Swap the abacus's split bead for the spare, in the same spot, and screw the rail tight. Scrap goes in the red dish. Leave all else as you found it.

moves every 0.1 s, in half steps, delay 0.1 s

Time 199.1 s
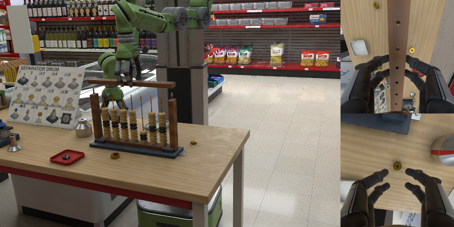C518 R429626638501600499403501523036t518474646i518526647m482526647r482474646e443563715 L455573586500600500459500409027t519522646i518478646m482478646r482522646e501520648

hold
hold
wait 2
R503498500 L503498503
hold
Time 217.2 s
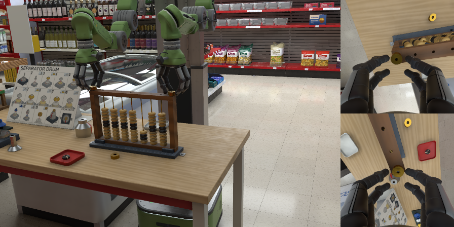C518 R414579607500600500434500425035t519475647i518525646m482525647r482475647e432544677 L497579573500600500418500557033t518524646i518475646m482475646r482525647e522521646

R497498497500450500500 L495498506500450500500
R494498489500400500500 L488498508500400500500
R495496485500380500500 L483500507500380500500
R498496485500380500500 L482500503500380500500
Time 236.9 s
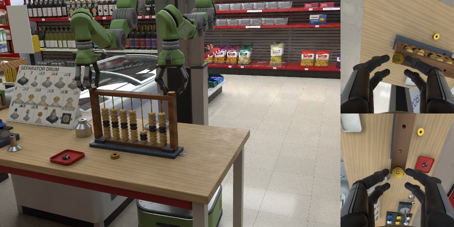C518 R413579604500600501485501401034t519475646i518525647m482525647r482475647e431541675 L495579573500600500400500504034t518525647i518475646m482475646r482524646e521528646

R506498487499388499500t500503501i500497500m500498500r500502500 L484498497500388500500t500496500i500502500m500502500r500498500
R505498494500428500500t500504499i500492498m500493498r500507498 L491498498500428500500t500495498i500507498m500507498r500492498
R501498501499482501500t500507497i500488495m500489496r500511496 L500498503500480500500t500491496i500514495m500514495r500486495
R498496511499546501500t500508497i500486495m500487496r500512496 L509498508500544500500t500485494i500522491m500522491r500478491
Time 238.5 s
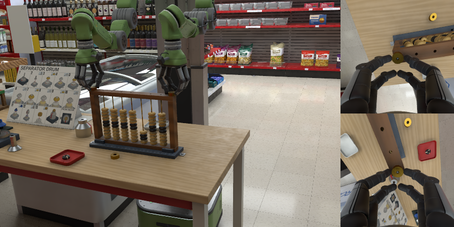C518 R414579607500600500434500425025t518480646i518521646m482509643r482491643e432544677 L497579573500600500418500557025t519522646i518481646m482491642r482508642e522526646

Ri500504500m500512503r500488503e502480507 Lm500488503r500513503
Rt500498501i500501501m500509503r500491503e502480507 Li500497501m500490503r500510503
Rm500506502 Lm500494502r500507502
Rr500497501 Lm500496501
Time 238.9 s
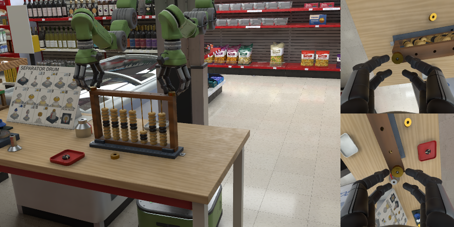C518 R413579607500600500434500425034t518476646i518526646m482521645r482478646e432544676 L497579573500600500418500557033t518525646i518475646m482479645r482521645e522526646

hold
hold
R500482503r500499500 L500482503
R500466506499498501500t500498500i500502500m500503500r500497500 L502466504t500503500i500497500m500497500r500504500
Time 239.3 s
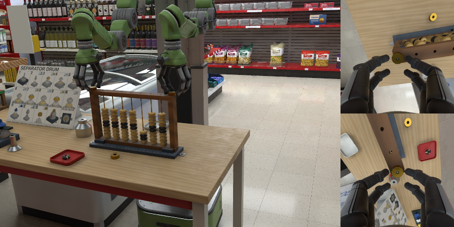C518 R414579607500600501434500425034t518475647i518525647m482524647r482476646e432544676 L497579573500600500418500557034t518525646i518475647m482475646r482524646e522526646

R504454520490494505500t500492500i500508500m500508500r500491500 L508454512490500502500t500508500i500492500m500492500r500509500
R509450532481486510500m500508500 L514452520480500504500
R511458545474480514500 L523458528470500503500m500494500
R513470552470476519500 L527468532463500505500t500502500
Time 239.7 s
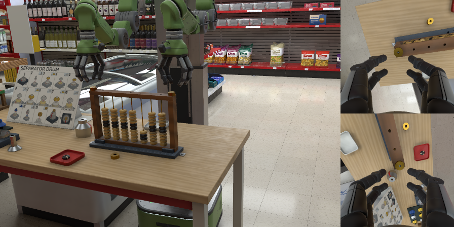C518 R414570610495599490440490421048t518468647i518531647m482531647r482468647e434542682 L499570574498599490418504557048t518532646i518468647m482469646r482532646e523525651

R512480553467474522500 L528478535462500507500
R512486550467474525500 L529482534462500507500
R513488549469476526500 L529484531461500505500
R513488549469476526500 L527484530459500507500
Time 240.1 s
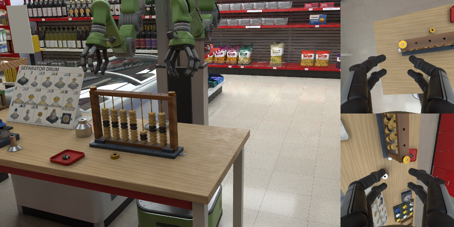C518 R417565620484592465460461417050t518467647i518533647m482533647r482467647e439554699 L505565581494592462417516554050t518533646i518467647m482467646r482533646e530536669

R513488552469476529500 L527486530459500507500
R513486552471478530500 L527486530459500507500
R511486545475482526500 L524488527466500505500
R509490535480486522500 L518490522475500504500
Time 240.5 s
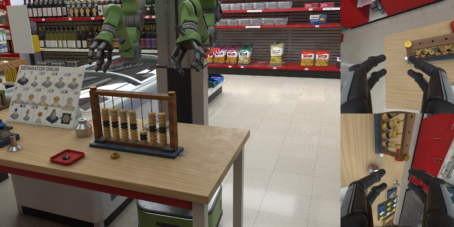C518 R419562630474577442484438423050t518467647i518533647m482533647r482467647e444564720 L511561586489577437416527548050t518533646i518467647m482467646r482533646e536546689

R505494518488492513500 L509494511485498502500
hold
Re503484518
R499502499
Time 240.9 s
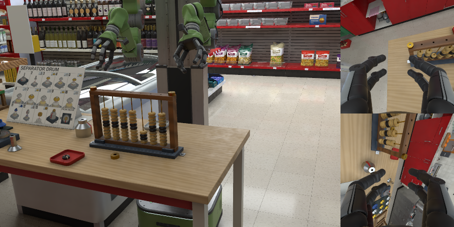C518 R420561633471571435493431428050t518467647i518533647m482533647r482467647e446566732 L512560588489571430416530544050t518533646i518467647m482467646r482533646e539549698

hold
hold
hold
hold
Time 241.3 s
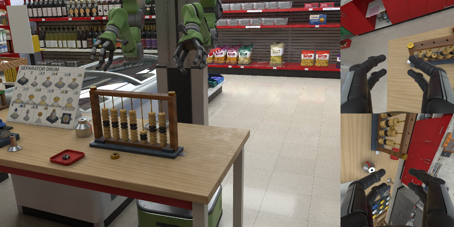C518 R420561633471571436493431428050t518467647i518533647m482533647r482467647e446566732 L512560588489571430416530544050t518533646i518467647m482467646r482533646e539549698

hold
hold
hold
hold
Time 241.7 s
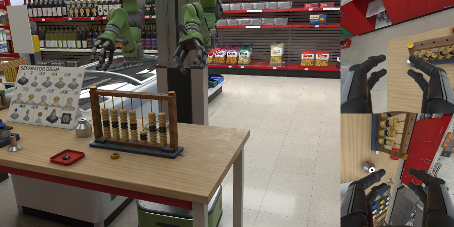C518 R420561633471571436493431428050t518467647i518533647m482533647r482467647e446566732 L512560588489571430416530544050t518533646i518467647m482467646r482533646e539549698

hold
hold
hold
hold
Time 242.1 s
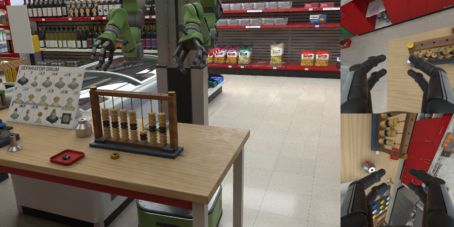C518 R420561633471571436493431428050t518467647i518533647m482533647r482467647e446566732 L512560588489571430416530544050t518533646i518467647m482467646r482533646e539549698

hold
hold
hold
hold
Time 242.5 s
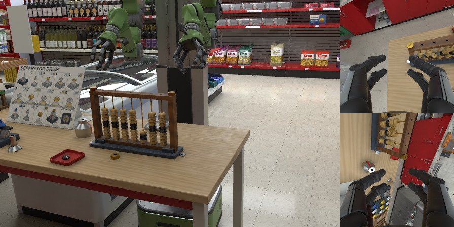C518 R420561633471571436493431428050t518467647i518533647m482533647r482467647e446566732 L512560588489571430416530544050t518533646i518467647m482467646r482533646e539549698

done
